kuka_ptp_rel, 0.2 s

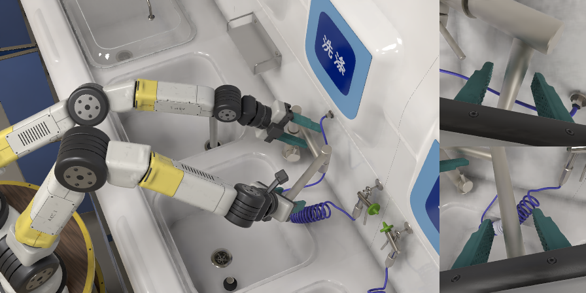R joints 2 23 -46 97 63 44 87, 649 -482 1104, 68 3 -73, 13 -99 8, 56. L joints -19 72 38 41 137 -22 100, 858 -369 1056, 60 -62 -51, 49 -22 85, 56. Camera -59 -975 2552, 39 41 -82, 72 -69 0

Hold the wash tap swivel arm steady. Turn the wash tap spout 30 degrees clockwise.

R: PTP_REL {A1 0.74, A2 0.84, A3 0.63, A4 -0.36, A5 0.77, A6 0.30, A7 -0.87}
R: GRIP(16.2)
L: PTP_REL {A1 0.03, A2 0.47, A3 0.47, A4 -0.57, A5 0.09, A6 0.09, A7 -0.63}
L: GRIP(16.1)
